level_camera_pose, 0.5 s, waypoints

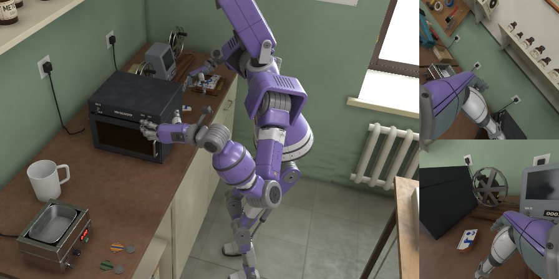R -31 1139 1783, -8 74 -67, -99 0 11, 65, tips 15 -8 124, 15 100 125, 6 44 74, -10 40 66. L -124 784 1058, -41 17 90, 90 -11 43, 96, tips 15 12 123, 21 -106 124, 4 -106 125, -13 -107 122. Base. Camera 1205, 3 63 77, 100 -4 0
R492785696492574433401500511065t500500500i500500500m500500500r500500500 L469696515459517590590489543096t500500500i500500500m500500500r500500500 B500500500

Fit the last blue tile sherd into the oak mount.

R481787677502574432400500496065
